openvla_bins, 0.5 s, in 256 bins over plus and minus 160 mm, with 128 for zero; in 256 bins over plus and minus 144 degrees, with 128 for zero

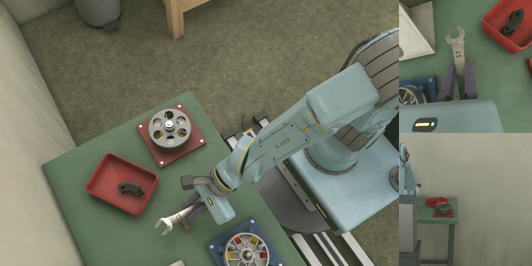R -26 170 808, -69 60 40, -50 -80 34, 18. Camera 1692, 1 -39 -92

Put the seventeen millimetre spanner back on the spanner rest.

127 144 153 128 128 128 0
